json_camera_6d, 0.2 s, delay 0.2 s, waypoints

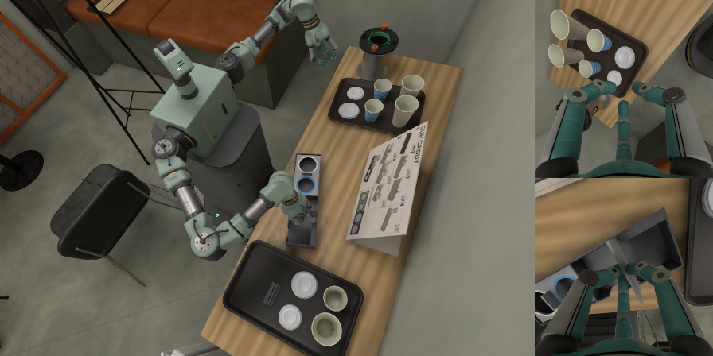R 129 140 1067, 36 49 79, -86 49 9, 1, tips 0 -7 146, 10 6 147, -6 3 146. L 239 -477 1142, 50 54 68, -76 65 4, 27, tips 0 22 147, 19 -11 146, -19 -11 146. Base. Camera 1130, -15 -44 -89
{"right": {"position": [0.129, 0.140, 1.067], "rotation": [0.349, 0.719, -0.601, -0.864, 0.495, 0.090], "gripper": 0.001, "thumb": [0.000, -0.007, 0.146], "index": [0.010, 0.006, 0.147], "middle": [-0.006, 0.003, 0.146]}, "left": {"position": [0.239, -0.477, 1.142], "rotation": [0.421, 0.533, -0.734, -0.760, 0.649, 0.035], "gripper": 0.027, "thumb": [0.000, 0.022, 0.147], "index": [0.019, -0.011, 0.146], "middle": [-0.019, -0.011, 0.146]}, "base": [0.000, 0.000, 0.000]}

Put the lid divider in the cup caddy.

{"right": {"position": [0.130, 0.145, 1.078], "rotation": [0.351, 0.731, -0.584, -0.866, 0.492, 0.095], "gripper": 0.000, "thumb": [0.000, 0.006, 0.140], "index": [-0.007, -0.005, 0.136], "middle": [0.009, -0.005, 0.136]}, "left": {"position": [0.239, -0.476, 1.142], "rotation": [0.413, 0.532, -0.739, -0.766, 0.642, 0.033], "gripper": 0.028, "thumb": [0.000, 0.022, 0.147], "index": [0.019, -0.011, 0.146], "middle": [-0.019, -0.011, 0.146]}, "base": [0.000, 0.000, 0.000]}
